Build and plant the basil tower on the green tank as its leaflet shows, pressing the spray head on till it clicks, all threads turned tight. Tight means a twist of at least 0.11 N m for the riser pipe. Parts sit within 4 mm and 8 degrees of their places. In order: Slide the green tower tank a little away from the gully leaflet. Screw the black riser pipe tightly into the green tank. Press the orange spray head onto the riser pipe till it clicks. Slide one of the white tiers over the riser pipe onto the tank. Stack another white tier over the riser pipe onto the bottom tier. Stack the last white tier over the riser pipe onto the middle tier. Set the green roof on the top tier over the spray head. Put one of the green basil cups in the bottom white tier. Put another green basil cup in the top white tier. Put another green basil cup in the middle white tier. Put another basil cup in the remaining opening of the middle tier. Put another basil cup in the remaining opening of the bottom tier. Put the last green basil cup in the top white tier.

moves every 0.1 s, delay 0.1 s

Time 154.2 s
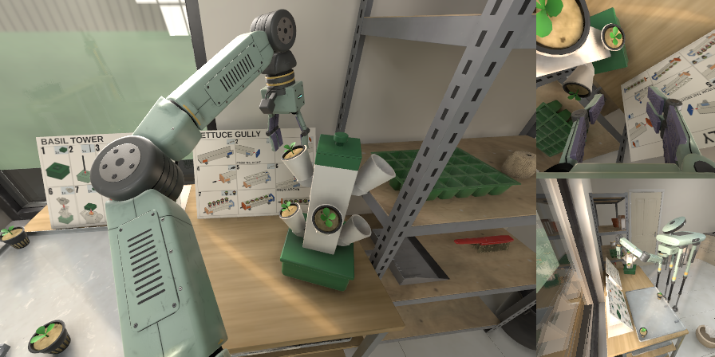C536 R512567376519598501414516549068e451549314 E482536

R446514492504486503500
R445514491504486503500
R444515491505486504500
R445515492505486504500
R446514492504485504500
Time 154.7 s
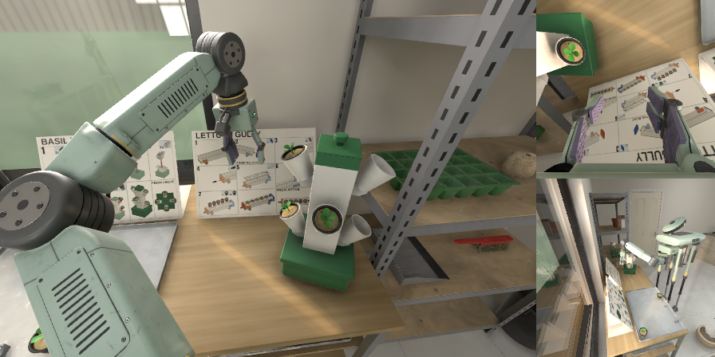C536 R483574372512598514404508527068e429553297 E482536

R446514492504484503500
R444515491505484504500
R445515491505484504500
R445514492505484504500
R445512493505484504500
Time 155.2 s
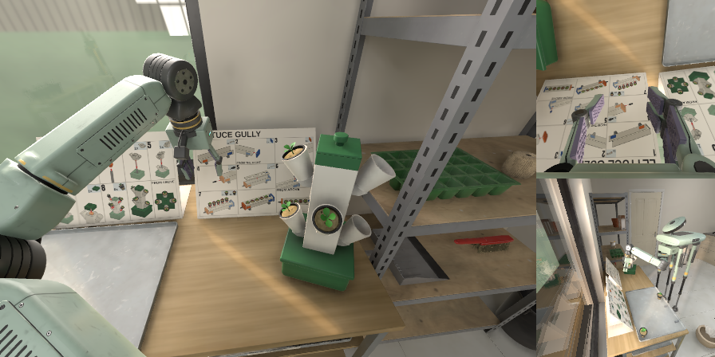C536 R455582368500597524400501499068e416558279 E482536

R443512492506484504500
R443512492506484504500
R445511493505484504500
R444510494505484504500
R443509494505484503500
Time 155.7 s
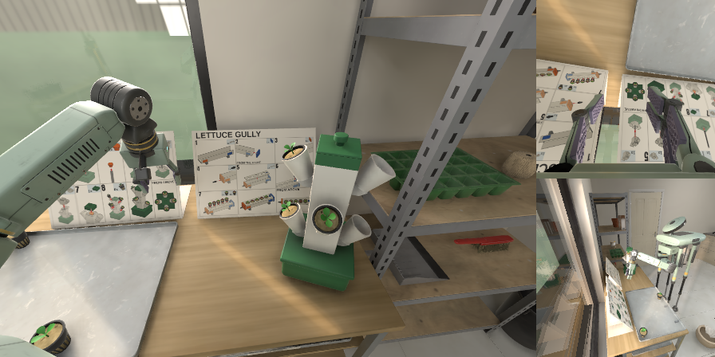C536 R426588364486594531404496471068e410562264 E482536

R443509494506484503500
R444508494506484504500
R443508494505484504500
R443508495505484504500
R444507495505486504500
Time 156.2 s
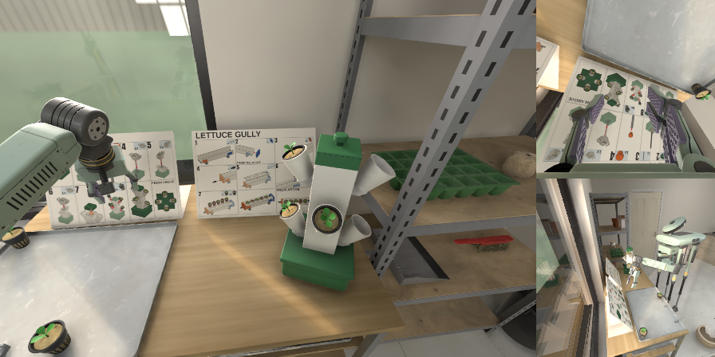C536 R396593361471590534417494445068e407565254 E482536

R444507494505486504500
R443507494505486503500e498510499
R443508495505486503500
R444508496504487503500
R444508495504488504500
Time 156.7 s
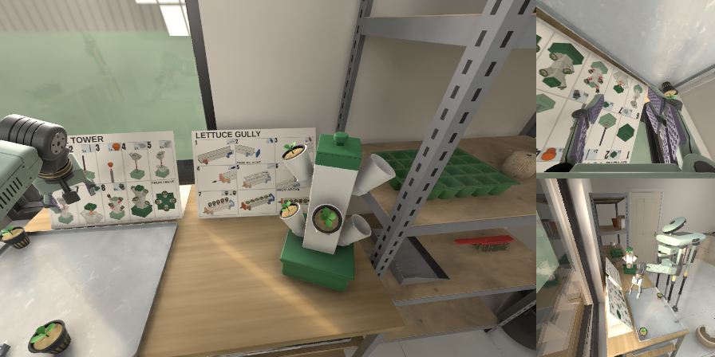C536 R367597358458585532434496425068e406569252 E482536

R444508495504488504500
R443508495504488503500
R443507495504489503500
R445507495504491503500
R445509496503493503500
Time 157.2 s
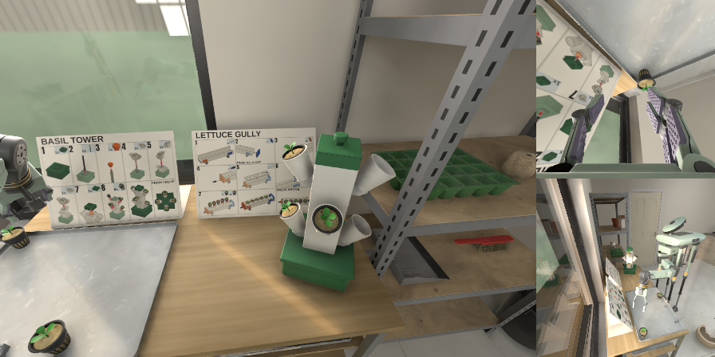C536 R337601354448581527451498413068e407571258 E482536

R447512497502496502500
R457518498501498501500
R472524498
R488522500
R496512501
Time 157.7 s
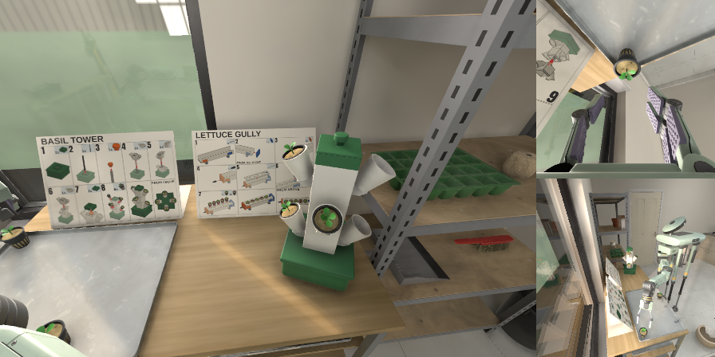C536 R314609352445579526458500409068e410574272 E482536

hold
hold
hold
R500516501
R500531502
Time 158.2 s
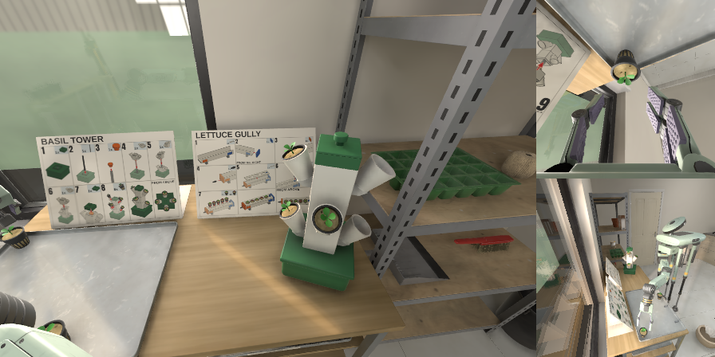C536 R313612352444579526458500409068e410576273 E482536

R500537502
R501528502
R501517500
hold
hold
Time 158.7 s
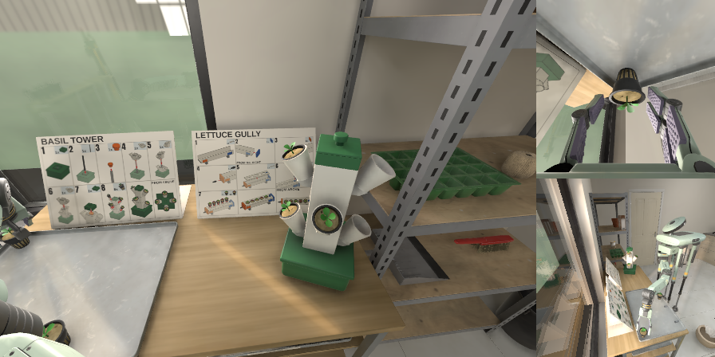C536 R313625353444579526458500409068e410583271 E482536

hold
R499499499500499500486
hold
R499500499
R500497499
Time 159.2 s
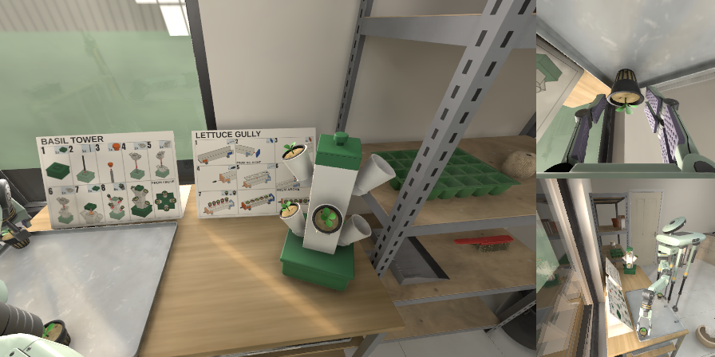C536 R313626352444579525459500409059e410583271 E482536

R501483499
R504467499
R517458497e495484483
R531459495e492486468
R545472492e490491459
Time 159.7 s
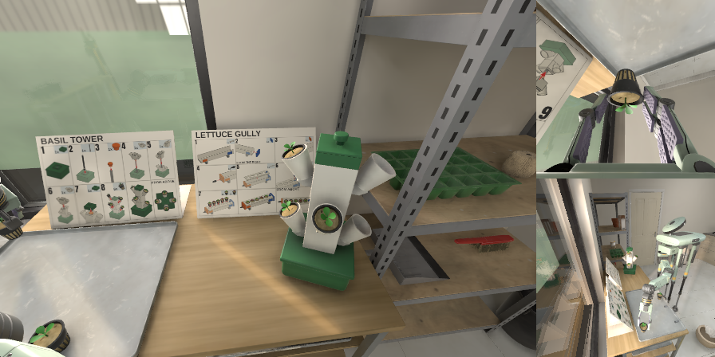C536 R317612351444579525459500409055e409577268 E482536

R554483490
R559493489
R557494490
R559494490
R559493490e500496476
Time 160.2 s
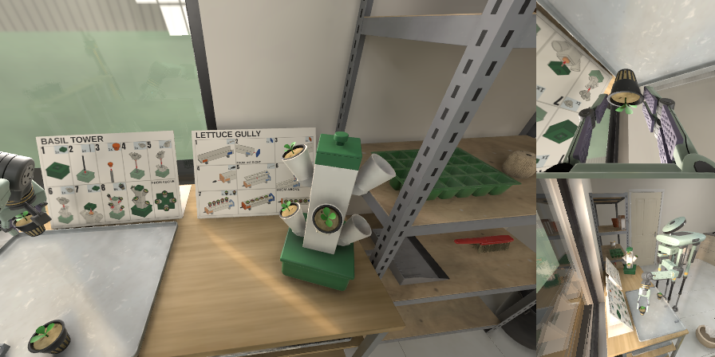C536 R345605347443578526459500409055e405574247 E482536

R559493490e500498482
R559494490
R558494490
R558494490
R558493491
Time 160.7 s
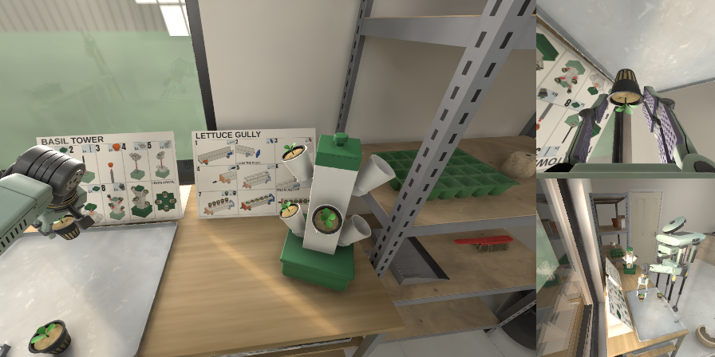C536 R375601341443578526459500409055e406572238 E482536

R558493490
R559493490e501493503
R558493490e503484505
R558493491e505473506
R559493490e505473510
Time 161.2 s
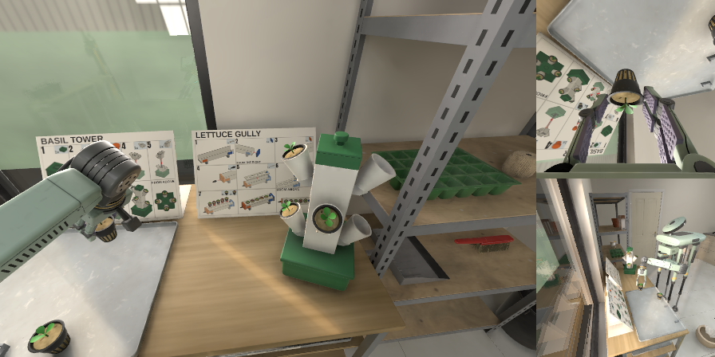C536 R404597336443578526459500409055e407566237 E482536

R558493490e507471513
R558494491e510466515
R548494492e510471515
R538496494e506484515
R521498497
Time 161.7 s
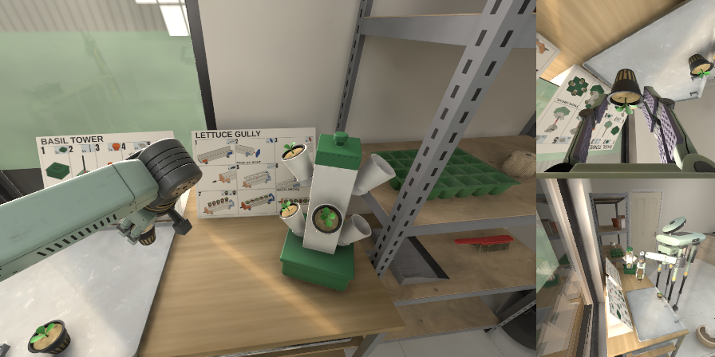C536 R431594332443578526459500409055e411550243 E482536

R508500500
hold
hold
hold
B496496500
B490490500
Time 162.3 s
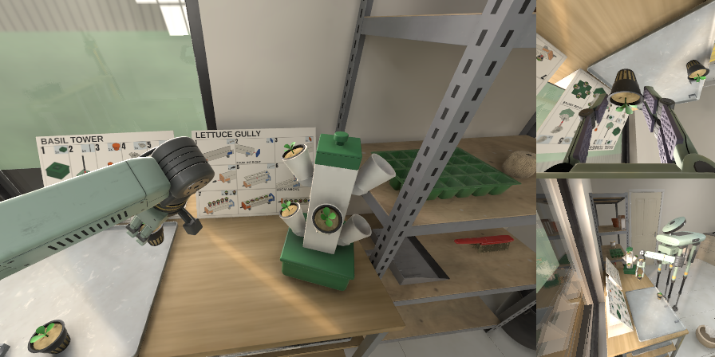C536 R435593331444579525459500409055e412548246 E482536

B482483500
B475476500
B468469501
B463465501
B460462501
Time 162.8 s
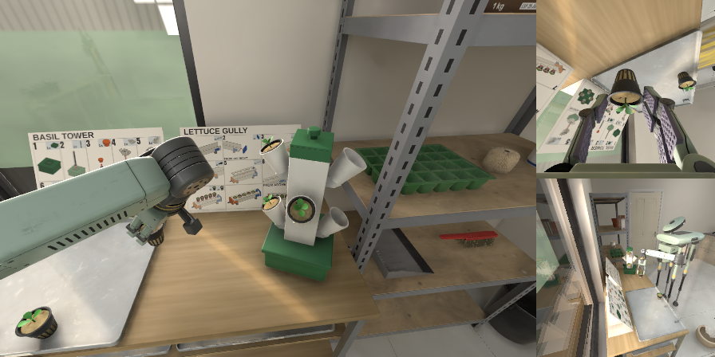C536 R435593331444579525459500409055e409548247 E482536

B457459500
B456457500
B456458500
B457459501
B460462501
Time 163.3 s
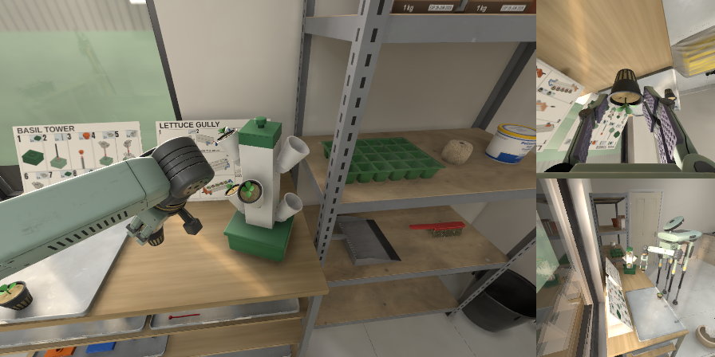C536 R435593331444579525459500409055e409548248 E482536

B465466501
B469471500
R500500500 B475477500
B483483500
B490490500
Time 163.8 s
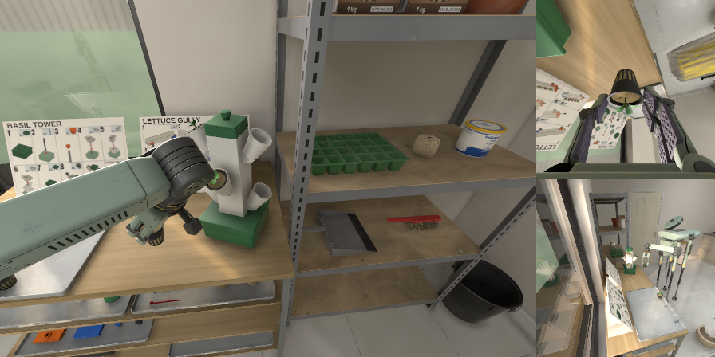C536 R435593331444579525459500409055e410548247 E482536

hold
hold
R499500500500500499500
hold
hold
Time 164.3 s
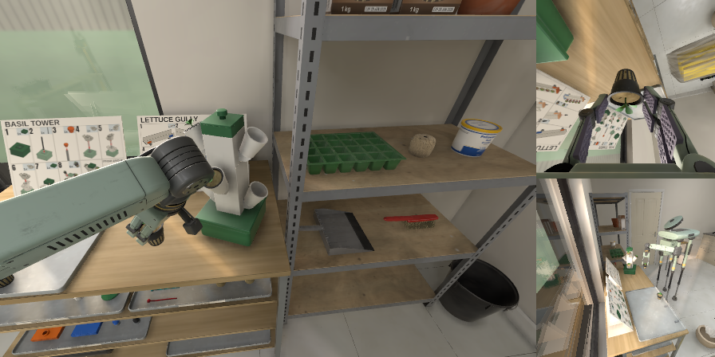C536 R435593331444579525459500409055e412548246 E482536

hold
hold
R516496499500504502500
R533491497499508505500
R547487496499512508500
R552486496498514509500
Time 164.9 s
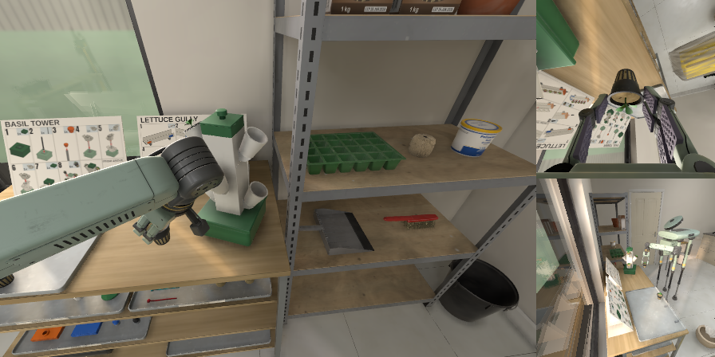C536 R441592331443577528454498411055e413546249 E482536

R554486496498517510500
R555486498498519511500
R553489508498520512500e525477540
R547493520498520512500e524489548
R543497533498521512500e523499552
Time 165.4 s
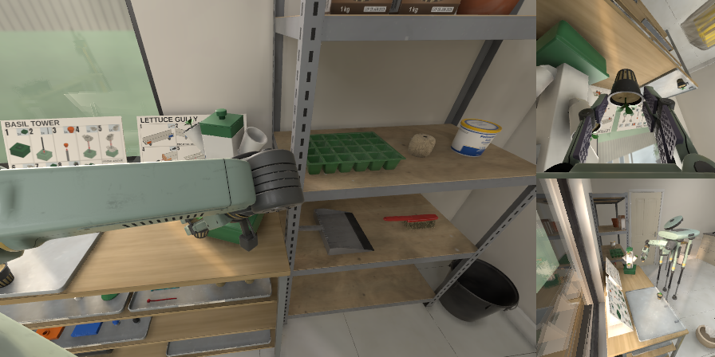C536 R468585330440567544431485429055e423533266 E482536

R540499541498521512500e522508552
R539500544498520512500e522511549
R539501545498519511500e524509543
R537502544498517510500e522514540
R535503542499515509500e521513535
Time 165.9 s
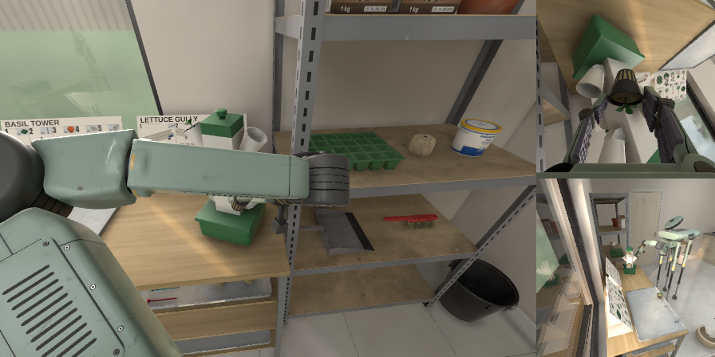C536 R489584350446557561416466458055e436535291 E482536

R527506536500512506500e518509525
R518508527500508504500
R508506515
hold
hold
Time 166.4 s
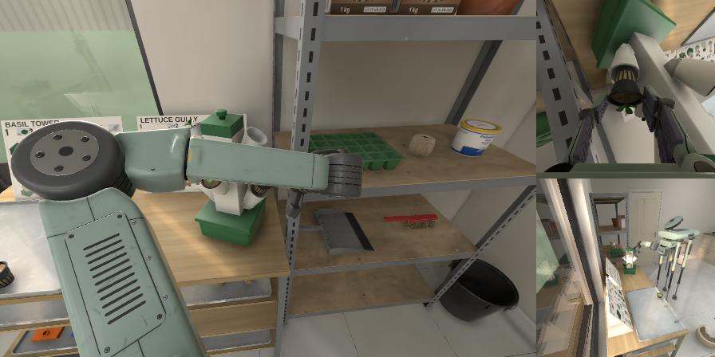C536 R501587366451553569414456473055e445538303 E482536

hold
hold
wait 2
R499500500
hold
hold
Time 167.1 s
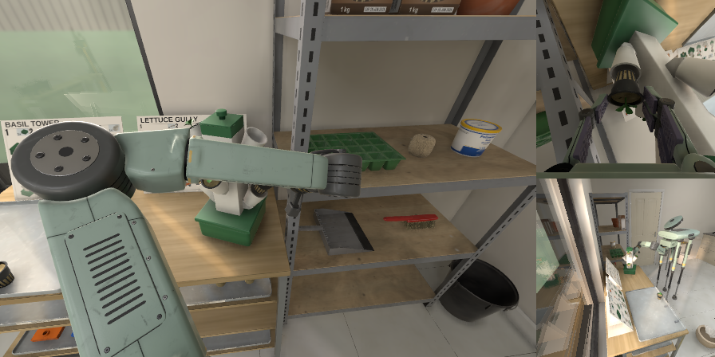C536 R501587366452553570414457473055e444539303 E482536

hold
R494511502
R489521504
R487525504
R490519503
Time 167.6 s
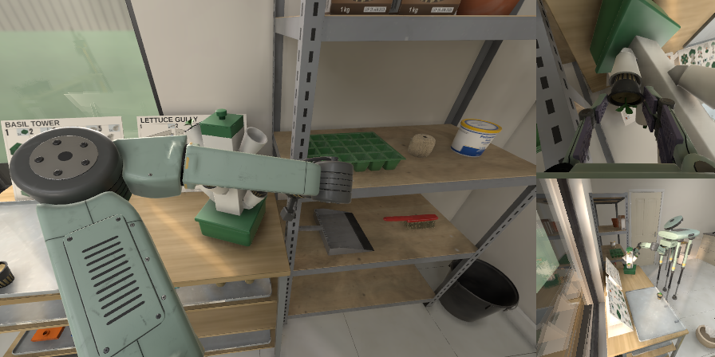C536 R498592368451553570414456473055e443540303 E482536

R494511502
hold
hold
hold
R500501501500501499512
hold
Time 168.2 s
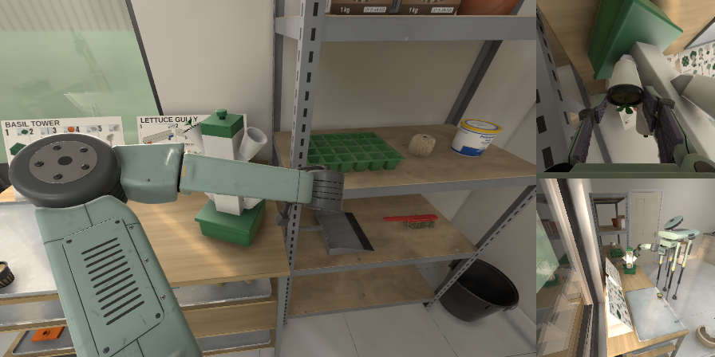C536 R496596368451553570414456473056e441542303 E482536

hold
R500499500500500500500
R501498498
R507494491501499500500
R511492483503497498500e508498505
